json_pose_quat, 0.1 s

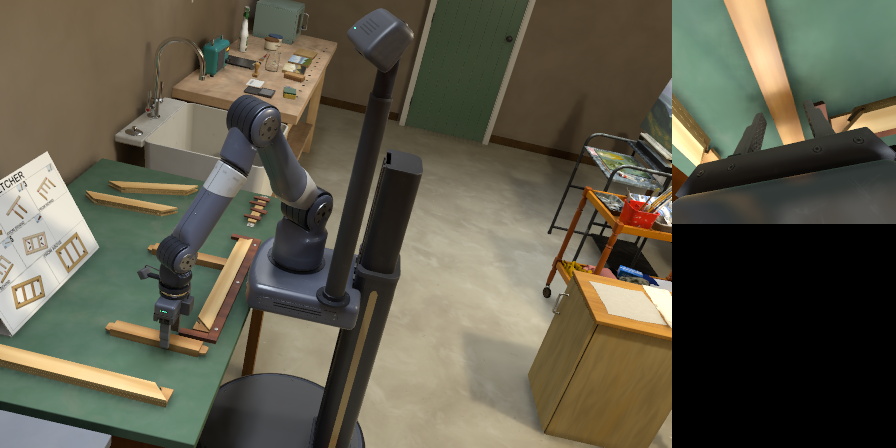R 301 349 32, 0 0 -100, -5 -100 0, 56. Base. Camera -11 1493 1002, -1 -89 -46, -98 -9 20
{"arm": {"position": [0.301, 0.349, 0.032], "rotation": [0.001, 1.000, -0.024, -0.002], "gripper": 0.056}, "base": [0.000, 0.000, 0.000]}

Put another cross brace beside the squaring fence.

{"arm": {"position": [0.303, 0.350, 0.019], "rotation": [0.000, 1.000, -0.023, -0.001]}}
